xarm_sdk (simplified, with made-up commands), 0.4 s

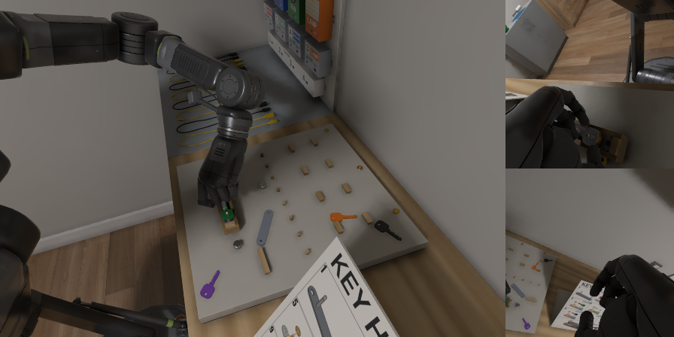R 299 46 563, 0 0 -100, 100 0 0, 11, tips 18 29 106, 17 65 108, 6 44 74, -10 40 66, -21 39 60. L 355 206 53, 0 0 -100, 50 87 0, 16, tips 17 -26 107, 18 -68 108, 7 -44 69, -10 -41 60, -21 -40 55. Base. Camera 472 -204 533, -8 71 -70, 99 -1 -12
right.set_servo_cartesian([298.6, 46.1, 562.6, -179.9, 0.2, 90.0])
right.set_gripper_position(98)
right.move_thumb(17.6, 28.5, 106.4)
right.move_index(17.4, 65.3, 107.7)
right.move_middle(6.1, 43.8, 74.2)
right.move_ring(-10.2, 40.0, 66.3)
right.move_little(-21.0, 39.1, 60.0)
left.set_servo_cartesian([355.3, 206.3, 53.0, 180.0, -0.2, 150.2])
left.set_gripper_position(140)
left.move_thumb(16.9, -25.6, 107.1)
left.move_index(17.7, -68.5, 108.2)
left.move_middle(6.7, -44.3, 68.7)
left.move_ring(-10.0, -41.3, 60.1)
left.move_little(-21.4, -40.1, 54.6)
base.move(0.0, 0.0, 0.0)

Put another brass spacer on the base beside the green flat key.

right.set_servo_cartesian([298.6, 45.9, 562.7, -179.9, 0.2, 90.0])
right.set_gripper_position(99)
right.move_thumb(17.8, 27.8, 106.5)
right.move_index(17.3, 65.4, 107.7)
right.move_middle(6.1, 43.9, 74.8)
right.move_ring(-10.3, 40.8, 65.9)
right.move_little(-20.4, 38.8, 59.9)
left.set_servo_cartesian([357.0, 207.2, 87.0, 180.1, -0.2, 153.7])
left.set_gripper_position(137)
left.move_thumb(16.8, -25.7, 106.0)
left.move_index(17.7, -68.7, 108.1)
left.move_middle(6.7, -43.3, 73.7)
left.move_ring(-10.0, -40.9, 64.6)
left.move_little(-20.4, -38.1, 57.6)
base.move(0.0, -0.1, 0.0)
